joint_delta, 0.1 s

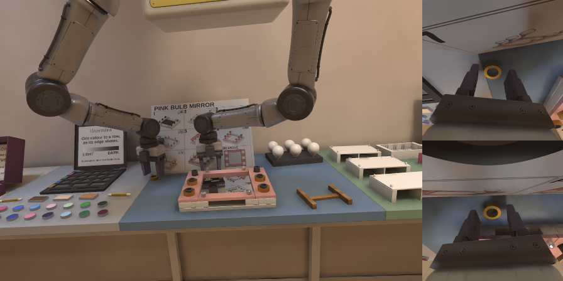R joints 10 2 -66 80 10 -82 55, 262 66 31, 0 0 -100, 17 -99 0, 52. L joints -6 43 -43 102 27 -67 23, 253 286 31, 1 0 -100, -35 -94 0, 52. Torso joints 647. Base. Camera -645 -13 361, 97 7 -24, 6 -100 -8

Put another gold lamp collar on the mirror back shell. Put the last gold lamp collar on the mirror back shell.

R499493499467496528496500 L503487495469494519492500 B500500500
